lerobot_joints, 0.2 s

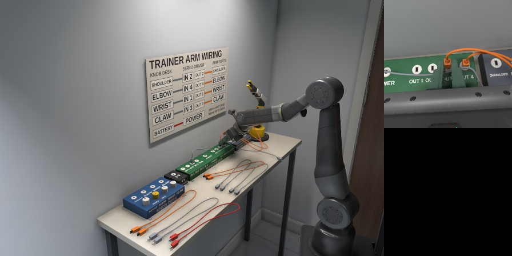R joints 24 21 88 10 26 -13, 575 -285 887, 67 -22 -71, -32 -95 0, 11. Torso joints 220. Base. Camera 247 1079 1463, 32 -89 -34, -94 -33 -1
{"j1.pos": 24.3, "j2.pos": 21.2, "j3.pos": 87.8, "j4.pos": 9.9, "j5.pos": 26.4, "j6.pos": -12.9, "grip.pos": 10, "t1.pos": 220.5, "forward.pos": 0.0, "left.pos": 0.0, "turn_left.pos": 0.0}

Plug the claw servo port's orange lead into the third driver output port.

{"j1.pos": 24.3, "j2.pos": 21.5, "j3.pos": 88.0, "j4.pos": 10.0, "j5.pos": 25.8, "j6.pos": -13.1, "grip.pos": 0, "t1.pos": 220.5, "forward.pos": 0.0, "left.pos": -0.1, "turn_left.pos": 0.0}
